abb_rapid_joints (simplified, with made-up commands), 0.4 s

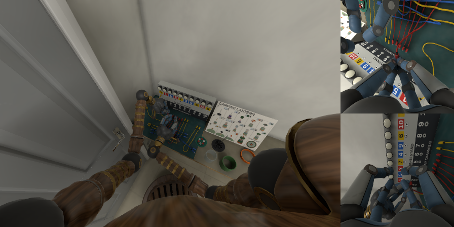R joints -21 -9 -23 99 -94 -81 -46, 570 -120 209, 80 -60 1, 43 57 -70, 36, tips 0 -28 179, 27 0 179, 0 28 179, -28 0 179. L joints -22 23 8 88 31 -96 -43, 684 -92 167, 4 -59 -81, -42 72 -55, 0, tips 0 10 182, 9 -1 184, -1 -8 183, -9 1 183. Torso joints 512. Base. Head -10 54. Camera 106 -14 946, 57 -11 -81, -18 -98 0
T_ROB_R: MoveAbsJ [-21.0,-8.8,-23.0,99.3,-93.7,-80.8,-45.5], v10, fine, tool0;
T_ROB_R: g_MoveTo 36.1;
T_ROB_R: Set_thumb [0.0,-27.9,178.8];
T_ROB_R: Set_index [27.4,0.2,178.6];
T_ROB_R: Set_middle [-0.4,27.7,179.0];
T_ROB_R: Set_ring [-27.6,-0.2,178.7];
T_ROB_L: MoveAbsJ [-21.9,22.8,8.3,87.7,31.2,-96.4,-42.8], v10, fine, tool0;
T_ROB_L: g_MoveTo 0.0;
T_ROB_L: Set_thumb [0.0,9.8,182.3];
T_ROB_L: Set_index [9.4,-1.2,183.5];
T_ROB_L: Set_middle [-0.6,-8.4,183.0];
T_ROB_L: Set_ring [-9.0,0.9,183.3];
Set_torso [511.6];
Set_base [0.0,0.0,0.0];
Set_head [-10.5,54.3];

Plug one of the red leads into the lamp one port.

T_ROB_R: MoveAbsJ [-23.9,1.1,-27.9,88.7,-89.7,-90.3,-42.8], v200, fine, tool0;
T_ROB_R: g_MoveTo 36.0;
T_ROB_R: Set_index [27.5,0.2,178.6];
T_ROB_R: Set_middle [-0.4,27.9,178.9];
T_ROB_R: Set_ring [-27.7,-0.2,178.7];
T_ROB_L: MoveAbsJ [-19.2,26.1,9.9,80.9,41.5,-100.9,-53.3], v80, fine, tool0;
T_ROB_L: Set_thumb [0.0,-30.8,152.6];
T_ROB_L: Set_index [-46.5,0.2,138.0];
T_ROB_L: Set_middle [0.1,48.6,136.9];
T_ROB_L: Set_ring [48.3,0.4,136.6];
Set_head [-10.4,54.2];
